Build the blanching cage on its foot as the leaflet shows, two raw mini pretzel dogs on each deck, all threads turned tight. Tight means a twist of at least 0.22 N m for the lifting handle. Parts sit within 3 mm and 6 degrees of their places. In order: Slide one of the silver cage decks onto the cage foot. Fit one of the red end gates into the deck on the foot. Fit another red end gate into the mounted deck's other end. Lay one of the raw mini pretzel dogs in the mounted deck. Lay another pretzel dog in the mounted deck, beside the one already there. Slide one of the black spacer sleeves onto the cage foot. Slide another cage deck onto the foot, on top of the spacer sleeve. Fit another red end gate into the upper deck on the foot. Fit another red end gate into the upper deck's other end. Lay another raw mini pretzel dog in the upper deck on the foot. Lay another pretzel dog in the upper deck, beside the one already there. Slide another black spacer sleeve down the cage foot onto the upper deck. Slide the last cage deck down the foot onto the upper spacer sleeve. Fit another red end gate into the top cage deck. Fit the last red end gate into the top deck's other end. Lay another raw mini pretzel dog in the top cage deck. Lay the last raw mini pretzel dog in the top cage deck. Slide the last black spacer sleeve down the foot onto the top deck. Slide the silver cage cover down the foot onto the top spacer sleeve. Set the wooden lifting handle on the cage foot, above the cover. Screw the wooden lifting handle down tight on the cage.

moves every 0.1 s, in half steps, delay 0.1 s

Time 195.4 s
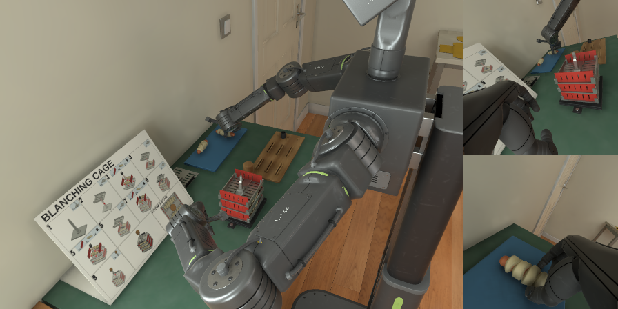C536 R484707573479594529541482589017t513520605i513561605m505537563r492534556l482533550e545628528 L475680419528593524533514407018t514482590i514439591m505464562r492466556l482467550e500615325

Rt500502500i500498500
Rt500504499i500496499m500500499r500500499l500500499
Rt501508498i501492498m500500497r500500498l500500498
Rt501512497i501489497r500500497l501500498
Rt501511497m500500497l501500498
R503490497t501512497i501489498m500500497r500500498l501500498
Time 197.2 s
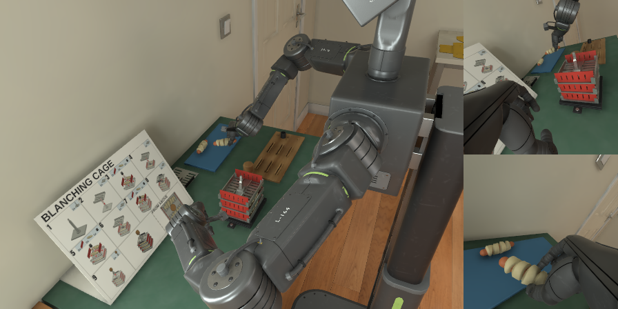C536 R487689530467594512484482597014t513522604i513558605m505538553r492534548l482534544e552608540 L475680419528593524533514407018t514482590i514439591m505464562r492466556l482467550e500615325

R512446346498418499500e490462497
R513448344498420499500e480460489
R513452344498422499500e472464483
R515462345500426500500e462474473
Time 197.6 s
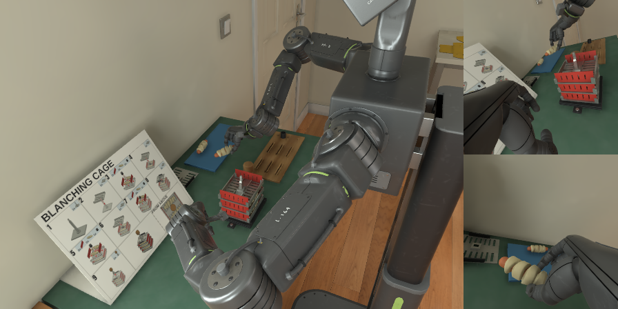C536 R488680506465594497445482581014t513522604i513558605m505538553r491535547l482535543e551602540 L475680419528593524533514407018t514482590i514439591m505464562r492466556l482467550e500615325

R516474347500432500500e456486467
R517494363500440500500e455502462
R520516387498452499500e461516466
R517524421498466499500
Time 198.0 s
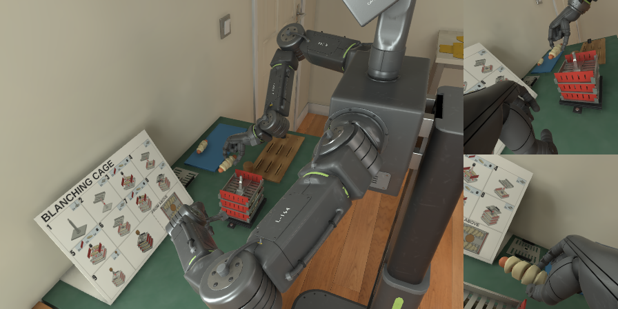C536 R490676482469594485419482556014t513522604i513558605m505538553r491535547l482535543e545599535 L475680419528593524533514407018t514482590i514439591m505464562r492466556l482467550e500615325

R512520456
hold
hold
hold
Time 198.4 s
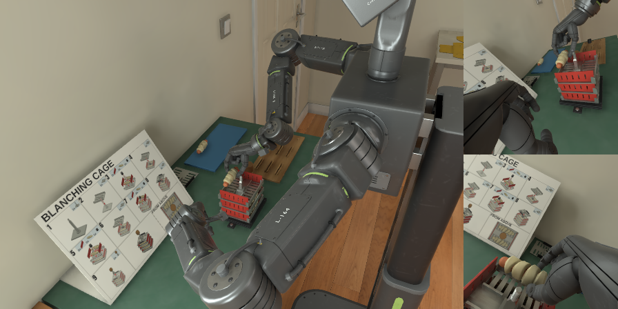C536 R492679472472594480412483543014t513522604i513558605m505538553r491535547l482535543e541602532 L475680419528593524533514407018t514482590i514439591m505464562r492466556l482467550e500615325

hold
R504514499t501510498i501490498r500501499e506526502
R509530499499502502500t501508498i501492498e511546506
R509540499t501507499i500493499r500501500e517562507
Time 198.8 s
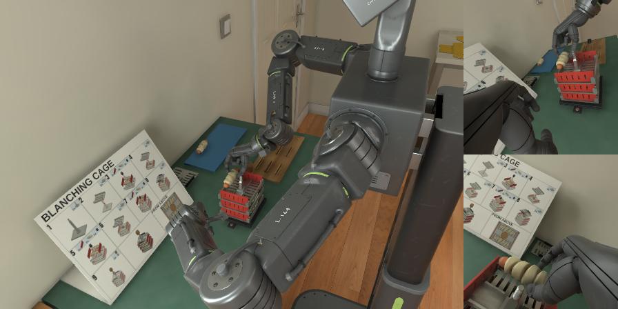C536 R492680471472594480411483543014t513522604i513559605m505538553r491536547l482535543e541603532 L475680419528593524533514407018t514482590i514439591m505464562r492466556l482467550e500615325

R508538501t501506499i500494499m500500501r500500501e517558506
R504526499t500505499i500495499r500500502l500500501e511538504
R504514501m500499502l500500502
Rt500504499i500496499m500499502r500499502l501499502
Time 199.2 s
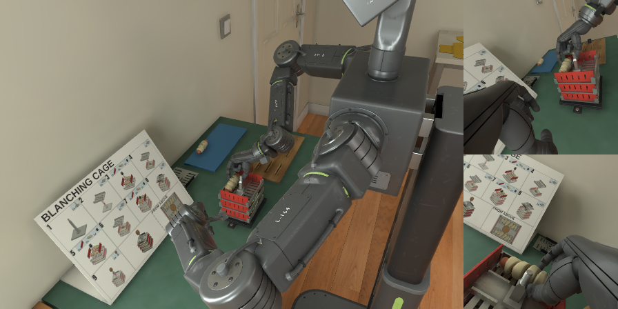C536 R493686471471594480412482544014t513522605i513559605m505538554r491536548l482535544e543611533 L475680419528593524533514407018t514482590i514439591m505464562r492466556l482467550e500615325

Rm500499502
Ri501496499m500500502r500499501
Rr500500501l500500501
hold
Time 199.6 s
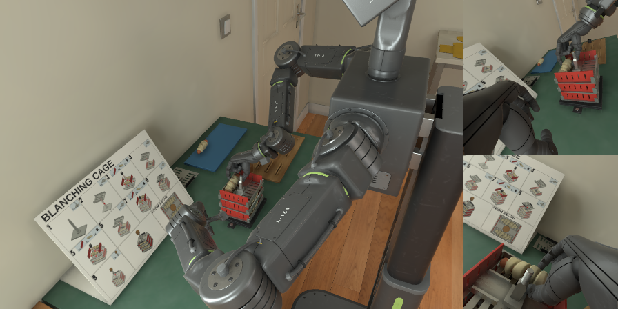C536 R493686471471594480412482544014t513521604i513559605m505537556r492535550l482534545e544612533 L475680419528593524533514407018t514482590i514439591m505464562r492466556l482467550e500615325

Rt500503499m500500501r500500501
hold
R501498503
Ri500497500
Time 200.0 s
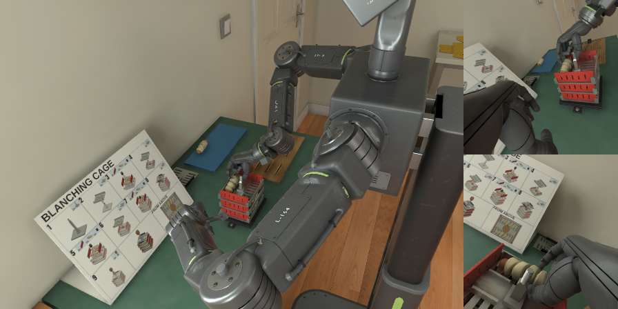C536 R493686471471594480412482544015t512521604i513559605m505537557r492535551l482534546e544612533 L475680419528593524533514407018t514482590i514439591m505464562r492466556l482467550e500615325

hold
hold
hold
Ri500497499
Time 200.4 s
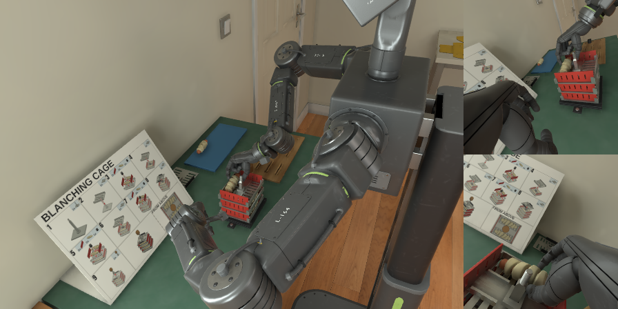C536 R493686471471594480412482544015t512521604i513559606m505537557r492535551l482534546e544612533 L475680419528593524533514407018t514482590i514439591m505464562r492466556l482467550e500615325

Rt500501500i500499500
Rt500499500i500501500
Rt500498500i500502500
Rt500498500i500502500
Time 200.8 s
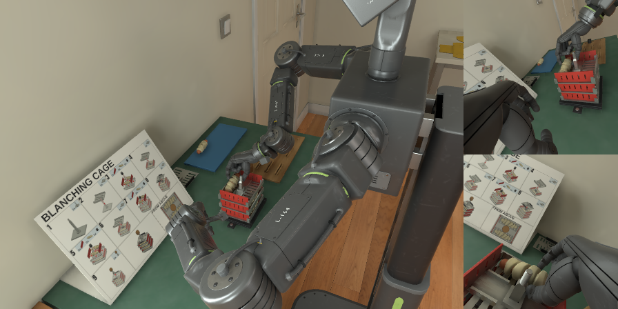C536 R493686471471594480412482544016t512520604i513560606m505537557r492535551l482534546e544612533 L475680419528593524533514407018t514482590i514439591m505464562r492466556l482467550e500615325

Rt500498500i500502500
Rt500498500m500500502r500500502l500500501
Rt500498500m500500503r500499502l500499502
Rm500500504r500499503l501499502
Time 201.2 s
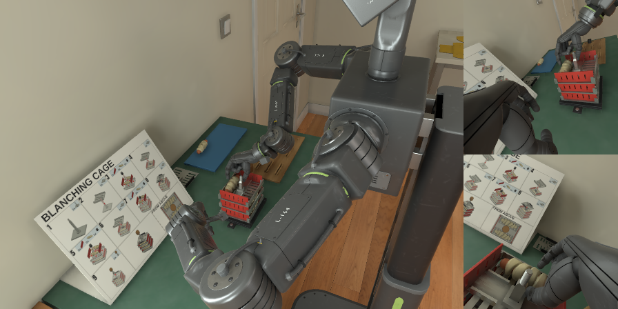C536 R493686471471594480412482544019t512518604i513563606m505537558r492535552l482534547e544612533 L475680419528593524533514407018t514482590i514439591m505464562r492466556l482467550e500615325

R504490501l501499502
R503478503r500500502
R502464513498500499500m500500501l500500501
R500456532r500500501l500500501e523458526
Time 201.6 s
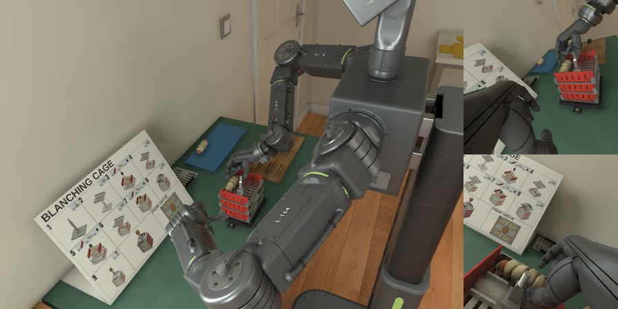C536 R493684472471594480412482544020t512517604i513563606m505537562r492534555l482533549e544611533 L475680419528593524533514407018t514482590i514439591m505464562r492466556l482467550e500615325

R500458565497502495500e548450545
R500468597496504492500e578462559
R499482620493504489500e599470566
R500494630494504487500e612490564
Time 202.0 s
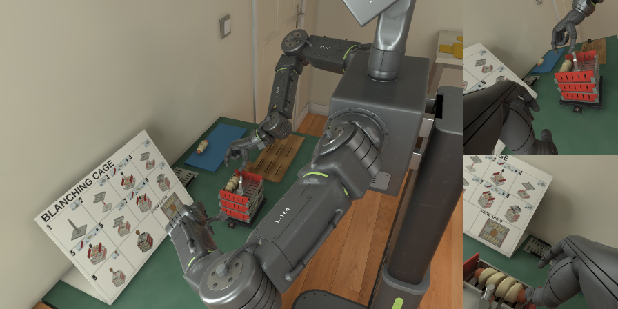C536 R492678481474594479412486545020t512517604i513563606m505537562r492534555l482533550e550605539 L475680418528593524533514407018t514482590i514439591m505464562r492466556l482467550e500615325

R499504634494504487500e605490553
R500508628494504487500e588486539
R500512616494504492500e573492528
R501514595496504494500e555502518
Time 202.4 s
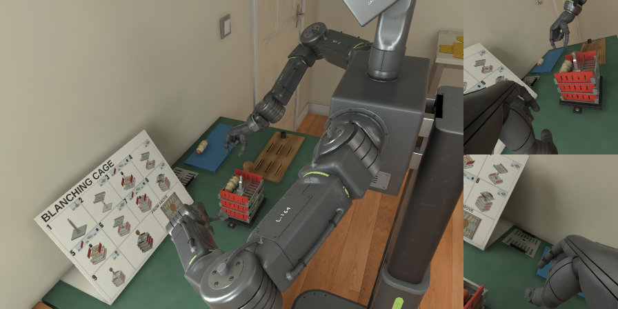C536 R492679502480595476412494547020t512517604i513563606m505537562r492534555l482533550e566603548 L475680419528593524533514407018t514482590i514439591m505464562r492466556l482467550e500615325

R501510563497502497500e538504512
R503506535
R502502513
hold
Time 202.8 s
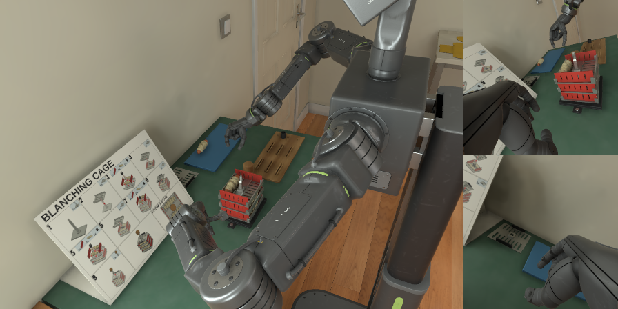C536 R492681512482595474412496548020t512517604i513563606m505537562r492534555l482533550e574603551 L475680419528593524533514407018t514482590i514439591m505464562r492466556l482467550e500615325

hold
hold
hold
B500499501
B499495510
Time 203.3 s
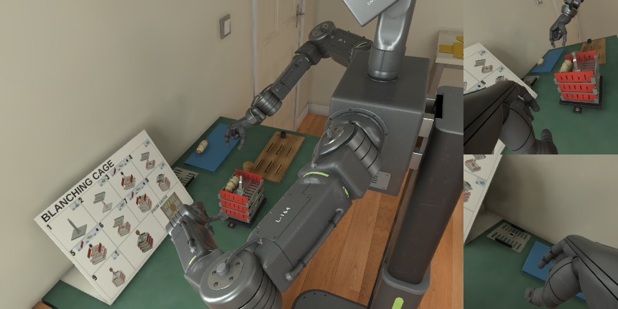C536 R492681512482595474412496548020t512517604i513563606m505537562r492534555l482533550e574603551 L475680419528593524533514407018t514482590i514439591m505464562r492466556l482467550e500615325

B498486526
B497475544
B496467558
B496463566
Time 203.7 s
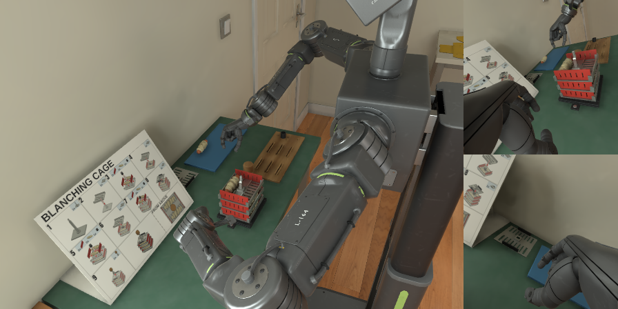C536 R488681508484595473409496540020t512517604i513563606m505537562r492534555l482533550e569603554 L479681414526593526541514410018t514482590i514439591m505464562r492466556l482467550e509615324

B496462568
B496465562
B496472551
B498481535
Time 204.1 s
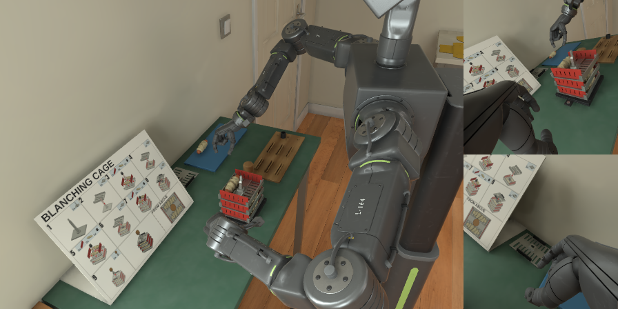C536 R482681503489595470403496523020t512517604i513563606m505537562r492534555l482533550e552603561 L490680409521593530557514419018t514482590i514439591m505464562r492466556l482467550e536615324

B499491516
hold
hold
hold
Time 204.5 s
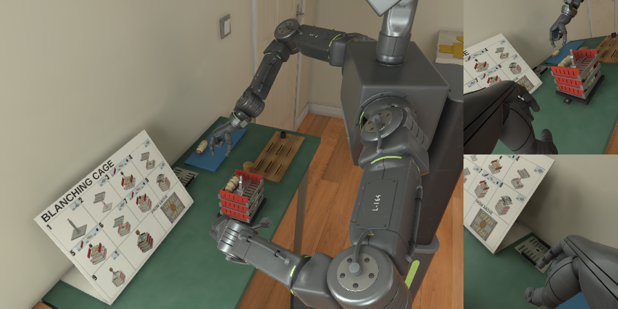C536 R480681501491595470402496519020t512517604i513563606m505537562r492534555l482533550e546603563 L493680407519593531560514421018t514482590i514439591m505464562r492466556l482467550e545615325

hold
hold
hold
hold
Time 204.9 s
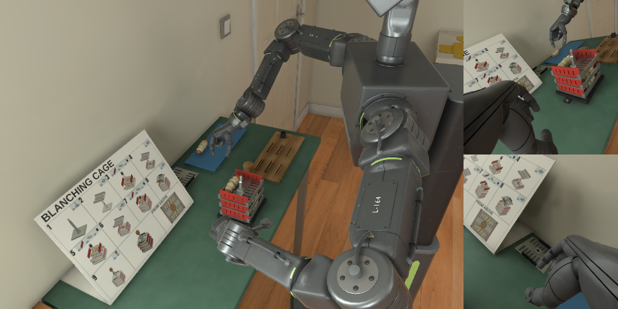C536 R480681501490595470402496519020t512517604i513563606m505537562r492534555l482533550e546603563 L493680407519593531560514421018t514482590i514439591m505464562r492466556l482467550e545615325

hold
R490500532501500498500t501497500i500501500
R478504568499502496500
R464506606499502491500t500498500i500501500e528490517
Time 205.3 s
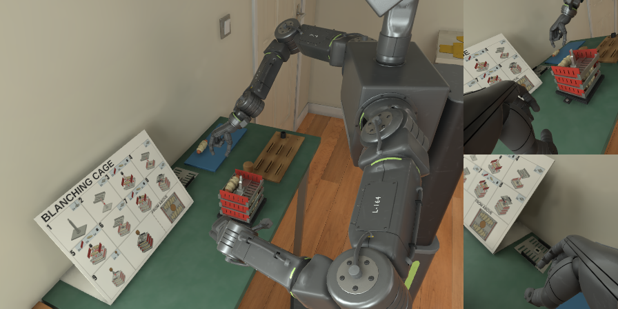C536 R479681502491595470402497519022t513516604i513563606m505537562r492534555l482533550e546603563 L493680407519593531560514421018t514482590i514439591m505464562r492466556l482467550e545615325

R456508622497504489500e528490517
R452508629496504486500e516498509
R451506631497506484500e507500504
R449504631499506485500e500506500
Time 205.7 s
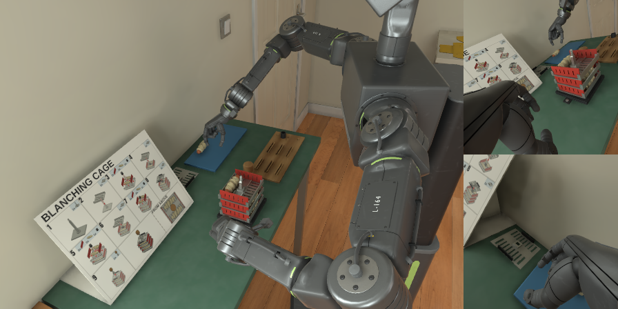C536 R473683521497595468402504521023t513515604i513564606m505537562r492534555l482533550e550601566 L493680407519593531560514421018t514482590i514439591m505464562r492466556l482467550e545615325

R451504631499504485500
R452504629498504487500
R455504626497504489500
R462506612497504491500
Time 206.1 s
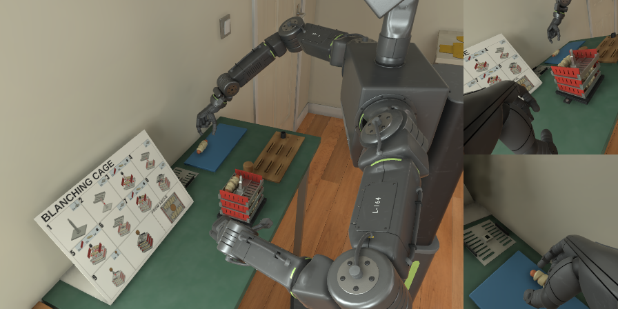C536 R465684542505594467404513523023t512515604i513564606m505537562r492534555l482533550e550602565 L493680407519593531560514421018t514482590i514439591m505464562r492466556l482467550e545615325

R470506593498502493500
R480506561
hold
hold
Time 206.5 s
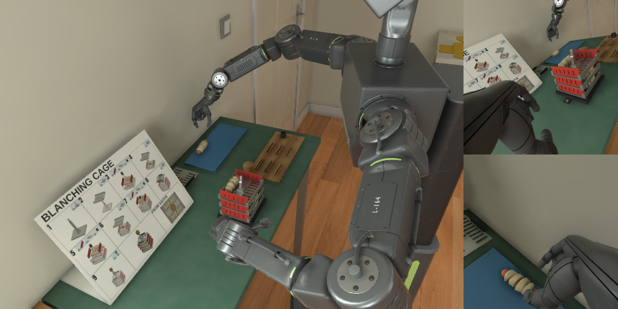C536 R460685556508594466404517524023t512515604i513564606m505537562r492534555l482533550e547608563 L493680407519593531560514421018t514482590i514439591m505464562r492466556l482467550e545615325

hold
hold
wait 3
R503498497
hold
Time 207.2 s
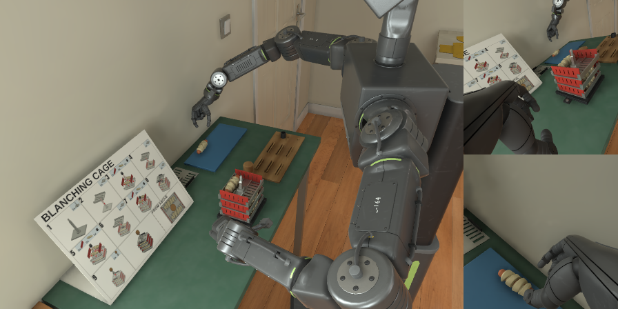C536 R460685557508594466404517524023t512515604i513564606m505537562r492534555l482533550e546609563 L493680407519593531560514421018t514482590i514439591m505464562r492466556l482467550e545615325

hold
hold
R497534497501496498500
R492568493501494498500
R490590491501492498500
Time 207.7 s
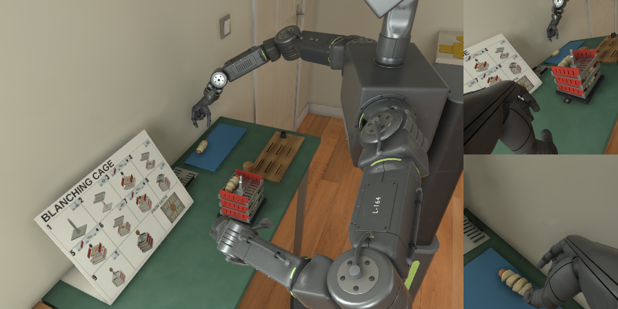C536 R460686556508594466404517524023t512515604i513564606m505537562r492534555l482533550e546609562 L493680407519593531560514421018t514482590i514439591m505464562r492466556l482467550e545615325

R490586491500492500500
R496570494
R499554496
R503544499
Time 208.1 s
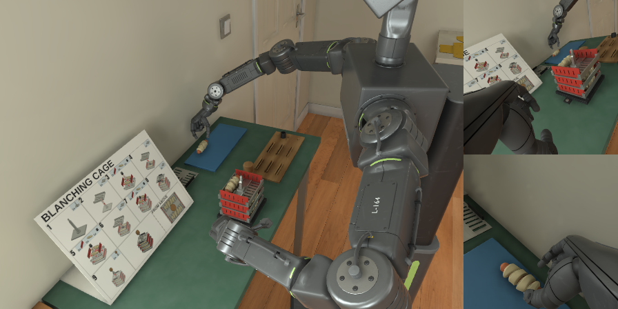C536 R458699555511594466404518519023t512515604i513564606m505537562r492534555l482533550e541619556 L493680407519593531560514421018t514482590i514439591m505464562r492466556l482467550e545615325

R504536499
R503524499
hold
hold
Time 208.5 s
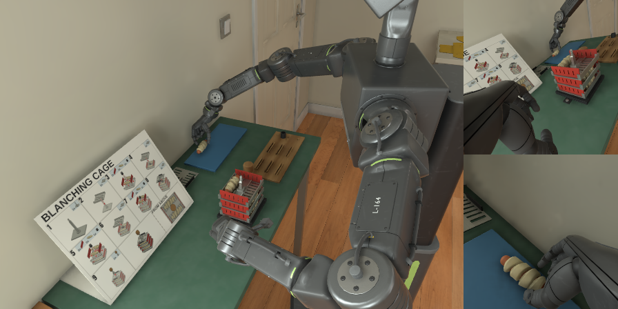C536 R458706555511594466404518519023t512515604i513564606m505537562r492534555l482533550e540625553 L493680407519593531560514421018t514482590i514439591m505464562r492466556l482467550e545615325

R503500499
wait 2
Rt500505500i500494500
hold
Ri500494500
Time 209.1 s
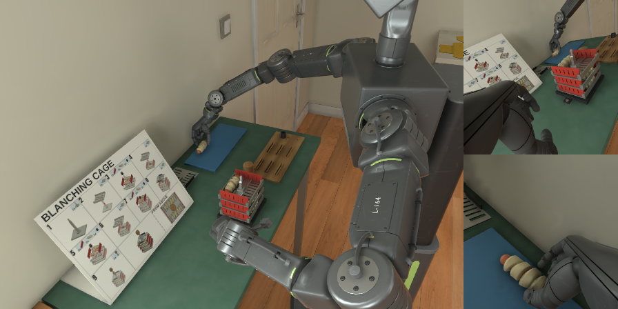C536 R458706555510594467404518519022t512515604i513563606m505537562r492534555l482533550e540625552 L493680407519593531560514421018t514482590i514439591m505464562r492466556l482467550e545615325

Rt500504500i500494499
Rt500499500i500494500
Rt500502500i500496499
Rt501508498i501493498m500500498r500500498l500501499
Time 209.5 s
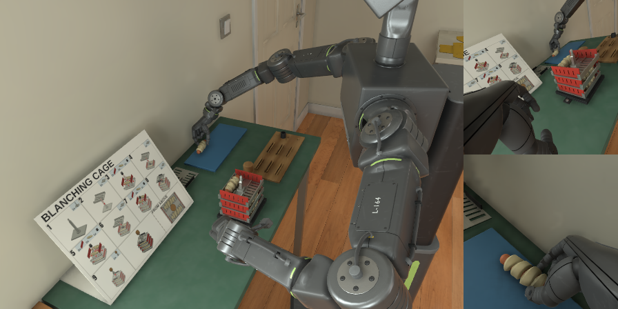C536 R458706555511594467404518519016t512518604i513557606m505537562r492534555l482533550e540625552 L493680407519593531560514421018t514482590i514439591m505464562r492466556l482467550e545615325

Rt501514497i501490497m500500497l501500498
R504488499r500500497l501500498e497488501
R509472497t501513497i502489497m500500497l501500498
R519452481r500500498l500500498
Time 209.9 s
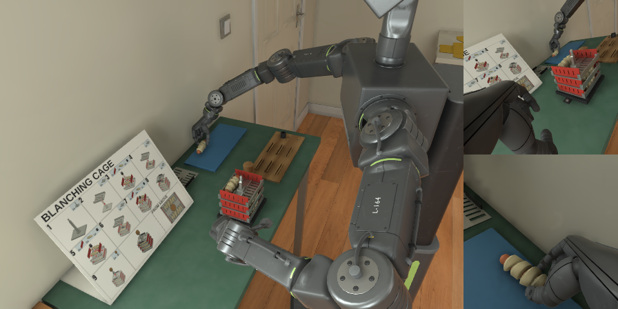C536 R458706555511594467404518519014t513520604i512556605m505537560r492534553l483533548e540625553 L493680407519593531560514421018t514482590i514439591m505464562r492466556l482467550e545615325

R532438454m500500497r500500498l500500498
R544434422
R554434398498502499500i501488497m500500497r500500498l500500498
R557438382498504499500e527428532
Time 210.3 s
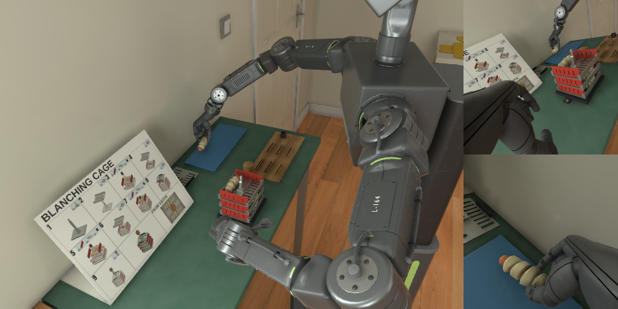C536 R461698550510594467403517520014t513520604i513556605m505537556r492533551l482533546e543615559 L493680407519593531560514421018t514482590i514439591m505464562r492466556l482467550e545615325

R557440376498506499500m500500498r500501498l500501498e524448523
R556442373498508499500e524470518
R554442372498508499500m500501498
R555444375498510499500
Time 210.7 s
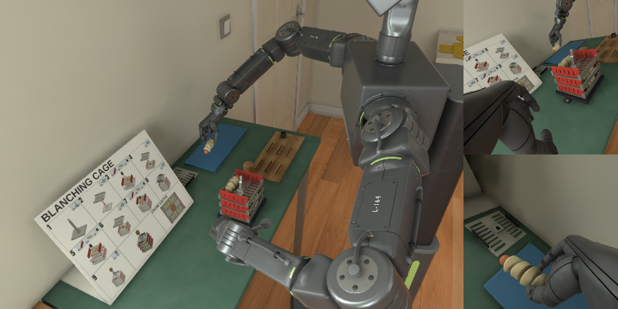C536 R469689531510594467404518522014t513520604i512556605m505537554r492534549l482534544e548604564 L493680407519593531560514421018t514482590i514439591m505464562r492466556l482467550e545614325

R553444374500510500500r500501499l500501499
R555444375500510500500
R557446376499510502500e477492486
R561448377497510501500
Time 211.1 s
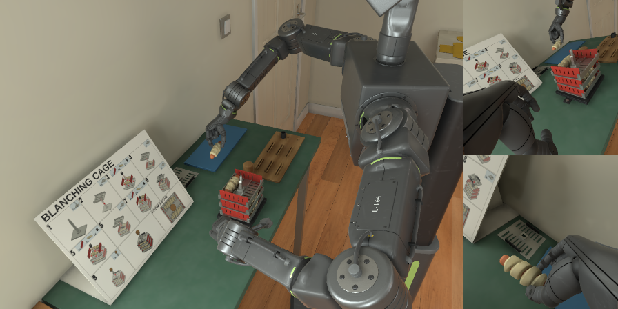C536 R478681512508594467406518528014t513520604i512556605m505538552r492535548l482535543e549603565 L493680407519593531560514421018t514482590i514439591m505464562r492466556l482467550e545615325

R563450377498512499500r499501499
R567452379498512499500
R569454379500510500500e439490455
R574458381500510500500e431492442
